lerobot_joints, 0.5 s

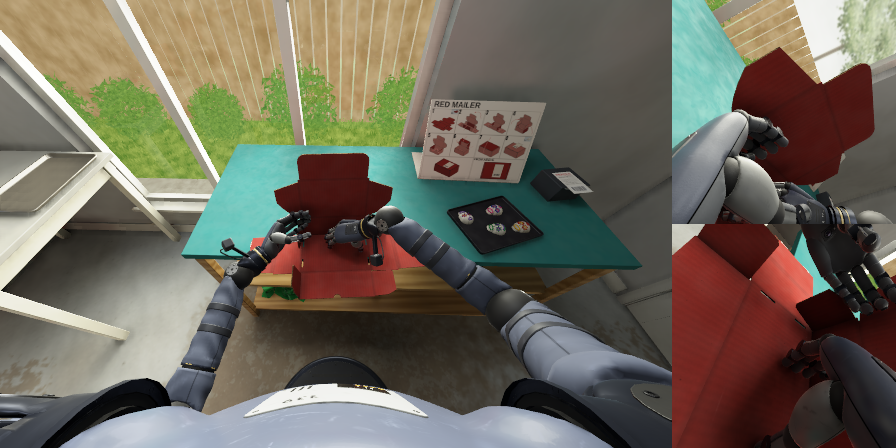R joints 33 24 -51 91 56 -58 -42, 506 -30 816, 18 -1 -98, 16 99 2, 86, tips 14 -5 124, 20 95 126, 4 96 125, -12 96 122, -28 97 106. L joints -4 12 -7 95 112 -36 5, 505 86 942, 17 -96 21, -98 -14 13, 67, tips 15 -6 124, 21 -88 126, 4 -88 125, -12 -88 122, -23 -86 110. Torso joints 746. Base. Head 0 53. Camera 115 -1 1450, 61 0 -79, 0 -100 0
{"right_j1.pos": 33.3, "right_j2.pos": 24.5, "right_j3.pos": -51.5, "right_j4.pos": 90.5, "right_j5.pos": 56.4, "right_j6.pos": -58.2, "right_j7.pos": -42.0, "right_grip.pos": 89, "right_thumb_x.pos": 13.8, "right_thumb_y.pos": -5.3, "right_thumb_z.pos": 124.1, "right_index_x.pos": 20.2, "right_index_y.pos": 95.2, "right_index_z.pos": 125.5, "right_middle_x.pos": 4.0, "right_middle_y.pos": 95.9, "right_middle_z.pos": 125.4, "right_ring_x.pos": -12.4, "right_ring_y.pos": 96.1, "right_ring_z.pos": 121.6, "right_little_x.pos": -27.9, "right_little_y.pos": 96.9, "right_little_z.pos": 106.2, "left_j1.pos": -4.2, "left_j2.pos": 12.2, "left_j3.pos": -6.7, "left_j4.pos": 94.6, "left_j5.pos": 111.6, "left_j6.pos": -36.4, "left_j7.pos": 4.7, "left_grip.pos": 70, "left_thumb_x.pos": 15.0, "left_thumb_y.pos": -5.7, "left_thumb_z.pos": 124.4, "left_index_x.pos": 20.8, "left_index_y.pos": -88.0, "left_index_z.pos": 125.6, "left_middle_x.pos": 4.0, "left_middle_y.pos": -88.1, "left_middle_z.pos": 125.2, "left_ring_x.pos": -12.3, "left_ring_y.pos": -88.2, "left_ring_z.pos": 121.6, "left_little_x.pos": -22.9, "left_little_y.pos": -86.2, "left_little_z.pos": 109.8, "t1.pos": 745.8, "forward.pos": 0.0, "left.pos": 0.0, "turn_left.pos": 0.0, "pan.pos": 0.0, "tilt.pos": 52.8}

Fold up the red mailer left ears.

{"right_j1.pos": 32.3, "right_j2.pos": 24.0, "right_j3.pos": -51.6, "right_j4.pos": 87.2, "right_j5.pos": 58.1, "right_j6.pos": -56.1, "right_j7.pos": -44.9, "right_grip.pos": 74, "right_thumb_x.pos": 23.2, "right_thumb_y.pos": 22.1, "right_thumb_z.pos": 125.1, "right_index_x.pos": 20.9, "right_index_y.pos": 81.5, "right_index_z.pos": 126.5, "right_middle_x.pos": 4.1, "right_middle_y.pos": 95.6, "right_middle_z.pos": 125.4, "right_ring_x.pos": -12.4, "right_ring_y.pos": 95.9, "right_ring_z.pos": 121.6, "right_little_x.pos": -27.8, "right_little_y.pos": 96.9, "right_little_z.pos": 106.4, "left_j1.pos": -5.2, "left_j2.pos": 7.6, "left_j3.pos": -3.3, "left_j4.pos": 86.3, "left_j5.pos": 125.6, "left_j6.pos": -47.6, "left_j7.pos": -20.1, "left_grip.pos": 71, "left_thumb_x.pos": 14.9, "left_thumb_y.pos": -5.7, "left_thumb_z.pos": 124.4, "left_index_x.pos": 20.9, "left_index_y.pos": -88.0, "left_index_z.pos": 125.6, "left_middle_x.pos": 3.9, "left_middle_y.pos": -88.0, "left_middle_z.pos": 125.2, "left_ring_x.pos": -12.4, "left_ring_y.pos": -88.6, "left_ring_z.pos": 121.6, "left_little_x.pos": -33.8, "left_little_y.pos": -96.6, "left_little_z.pos": 105.0, "t1.pos": 744.0, "forward.pos": 0.0, "left.pos": 0.0, "turn_left.pos": 0.0, "pan.pos": 0.0, "tilt.pos": 52.8}
